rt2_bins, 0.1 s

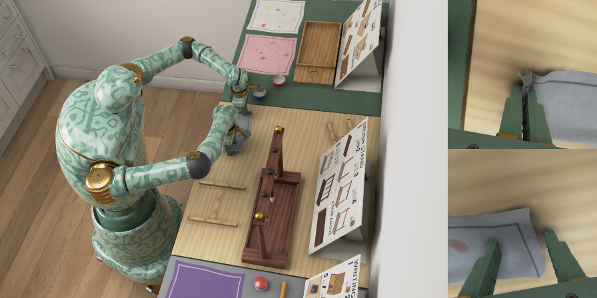R 499 100 13, 2 4 -100, -21 -98 -4, 50. L 547 282 16, 7 -1 -100, -19 -98 0, 4. Base. Camera 724 -1119 1627, -13 60 -79, 99 6 -12

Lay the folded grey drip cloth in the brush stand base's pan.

0 128 129 128 129 128 128 158 128 128 128 128 128 128 246 128 128 128
